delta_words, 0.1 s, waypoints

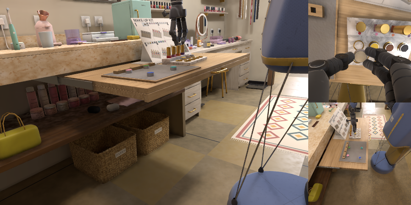R 127 47 1189, 2 100 4, 57 -4 82, 19, tips 0 -22 176, 15 20 178, -15 18 178. Base. Camera 987, -2 31 95, 100 7 0

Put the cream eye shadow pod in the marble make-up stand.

R left 1 down 42 near 1 tipaway 0 close 16t500509497i500491497m500494497 B500500500
